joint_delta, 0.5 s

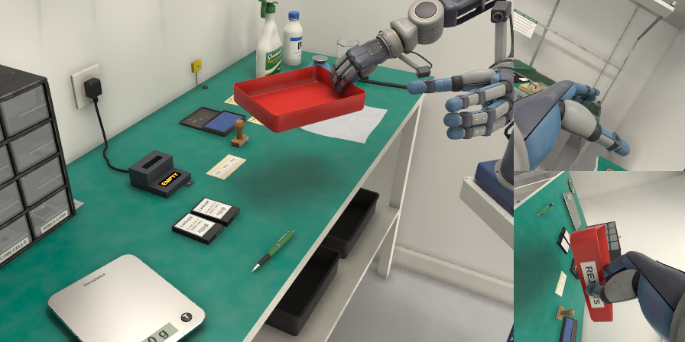R joints -46 -58 -95 136 -6 4 -97, 483 -439 208, 47 -32 -82, 84 44 32, 0, tips 13 32 104, 17 44 105, 4 43 105, -11 43 103. L joints -19 -2 13 143 64 -74 44, 618 75 426, 99 -14 -8, -15 -97 -19, 81, tips 13 10 103, 18 -89 104, 3 -89 105, -11 -90 102. Torso joints 581. Camera 949 533 669, -23 -81 -54, -96 27 1

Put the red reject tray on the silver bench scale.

R506785698600729247709500t501517493i500492497m500495497r501496498 L500500500501499500501500
